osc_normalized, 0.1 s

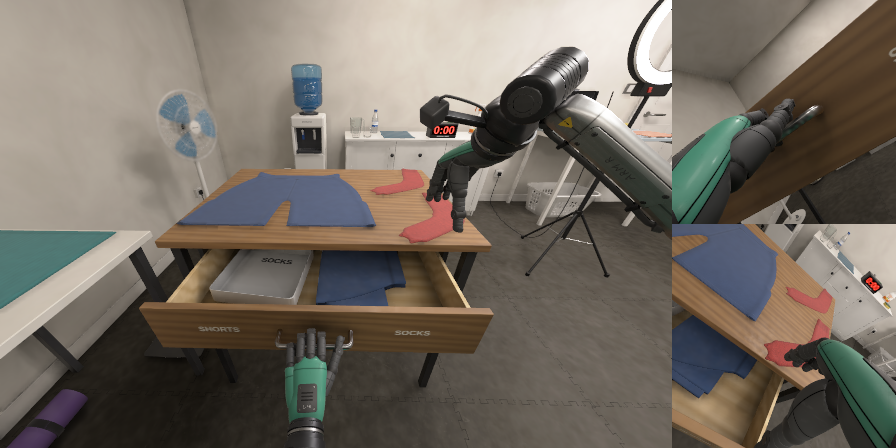R 586 -199 1030, 0 0 -100, 100 0 0, 96, tips 15 -12 123, 21 106 124, 4 106 125, -13 107 122, -28 104 102. L 500 40 707, 82 3 -57, -57 -3 -82, 0, tips 64 -96 80, 23 -81 105, 5 -84 111, -13 -81 107, -32 -68 90. Base. Head 0 17. Camera 199 0 1226, 86 0 -51, 0 -100 0

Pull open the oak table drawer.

[0.000, 0.000, 0.000, 0.000, 0.000, 0.000, -1.00, 0.000, 0.000, 0.000, 0.000, 0.000, 0.000, 0.000, 0.000, 0.000, 0.000, 0.000, 0.000, 0.000, 0.000, 0.000, -0.024, 0.001, 0.001, 0.000, 0.000, 0.000, 1.00, 0.000, 0.000, 0.000, 0.000, 0.000, 0.000, 0.000, 0.000, 0.000, 0.000, 0.000, 0.000, 0.000, 0.000, 0.000, 0.000, 0.000, 0.000, 0.000, 0.000]
